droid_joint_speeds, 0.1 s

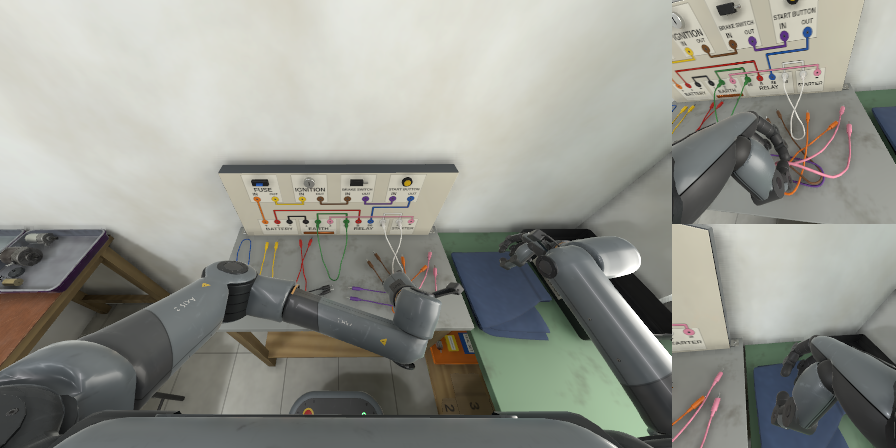R joints -20 49 13 118 43 -62 52, 473 -462 166, 12 35 -93, 82 -57 -10, 10, tips 17 28 108, 26 65 109, 6 44 75, -13 40 67. L joints 53 8 -92 100 14 -89 143, 392 -200 102, 5 -42 -91, -90 -41 15, 0, tips 17 -38 108, 24 -51 109, 6 -44 65, -13 -42 58. Torso joints 747. Base. Head 0 49. Camera 128 0 700, 66 0 -75, 0 -100 0

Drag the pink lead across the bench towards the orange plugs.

[0.00, 0.01, 0.01, 0.01, 0.02, -0.01, 0.00, 0.89, 0.000, 0.000, 0.000, 0.000, 0.000, 0.000, 0.000, 0.000, 0.000, 0.000, 0.000, 0.000, -0.11, -0.08, -0.43, -0.29, -0.09, 0.15, 0.30, 1.00, 0.000, 0.000, 0.000, 0.000, 0.000, 0.000, 0.000, 0.000, 0.000, 0.000, 0.000, 0.000, -0.008, 0.000, 0.000, 0.00, 0.00, 0.00]
